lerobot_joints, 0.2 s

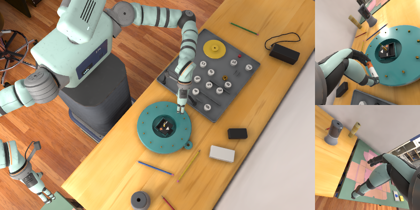R joints 126 141 -95 131 -121 88 -169, 361 -481 262, 1 0 -100, 94 -34 1, 81, tips 13 -10 103, 18 89 104, 3 90 105. L joints 67 60 -48 112 93 -73 31, 526 119 110, 0 0 -100, -61 79 0, 47, tips 13 -9 104, 21 -69 105, 5 -68 105. Torso joints 158. Base. Camera 718 -310 1198, -23 31 -92, 79 61 1
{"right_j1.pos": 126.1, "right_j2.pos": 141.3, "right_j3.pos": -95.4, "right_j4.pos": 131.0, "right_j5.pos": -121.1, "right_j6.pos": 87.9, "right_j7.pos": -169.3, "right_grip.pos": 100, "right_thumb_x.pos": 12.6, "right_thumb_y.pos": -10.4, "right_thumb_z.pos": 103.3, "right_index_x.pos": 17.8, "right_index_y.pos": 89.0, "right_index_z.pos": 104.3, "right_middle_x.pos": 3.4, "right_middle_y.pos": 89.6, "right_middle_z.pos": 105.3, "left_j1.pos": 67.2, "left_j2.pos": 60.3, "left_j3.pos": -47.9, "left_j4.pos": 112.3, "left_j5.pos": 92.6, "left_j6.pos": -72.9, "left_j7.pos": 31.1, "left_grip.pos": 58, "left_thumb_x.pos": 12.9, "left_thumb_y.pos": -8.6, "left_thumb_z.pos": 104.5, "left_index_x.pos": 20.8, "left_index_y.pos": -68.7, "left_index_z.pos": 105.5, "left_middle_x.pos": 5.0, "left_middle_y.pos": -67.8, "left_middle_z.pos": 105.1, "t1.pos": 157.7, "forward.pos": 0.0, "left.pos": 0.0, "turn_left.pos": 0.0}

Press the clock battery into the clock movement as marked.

{"right_j1.pos": 126.1, "right_j2.pos": 141.4, "right_j3.pos": -95.5, "right_j4.pos": 130.9, "right_j5.pos": -121.1, "right_j6.pos": 87.8, "right_j7.pos": -169.4, "right_grip.pos": 100, "right_thumb_x.pos": 12.6, "right_thumb_y.pos": -10.3, "right_thumb_z.pos": 103.3, "right_index_x.pos": 17.8, "right_index_y.pos": 89.0, "right_index_z.pos": 104.3, "right_middle_x.pos": 3.4, "right_middle_y.pos": 89.6, "right_middle_z.pos": 105.3, "left_j1.pos": 71.2, "left_j2.pos": 51.6, "left_j3.pos": -49.7, "left_j4.pos": 106.3, "left_j5.pos": 103.9, "left_j6.pos": -75.1, "left_j7.pos": 10.8, "left_grip.pos": 40, "left_thumb_x.pos": 13.6, "left_thumb_y.pos": -18.8, "left_thumb_z.pos": 103.7, "left_index_x.pos": 18.9, "left_index_y.pos": -62.7, "left_index_z.pos": 104.5, "left_middle_x.pos": 5.2, "left_middle_y.pos": -62.2, "left_middle_z.pos": 104.1, "t1.pos": 157.7, "forward.pos": -0.1, "left.pos": 0.0, "turn_left.pos": 0.0}
